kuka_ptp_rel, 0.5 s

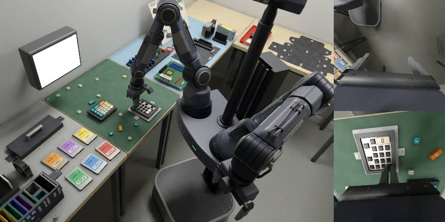R joints -4 26 -32 128 -13 21 45, 322 -319 56, 0 0 -100, 84 54 0, 5. L joints 16 -5 -3 92 -19 87 -19, 327 412 358, 0 0 -100, 0 100 0, 110. Torso joints 550. Base. Camera 708 623 1054, -37 -60 -71, -90 42 11

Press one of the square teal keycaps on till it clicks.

R: PTP_REL {A1 0.85, A2 1.06, A3 0.45, A4 0.12, A5 0.29, A6 -1.27, A7 -0.31}
R: GRIP(7.4)
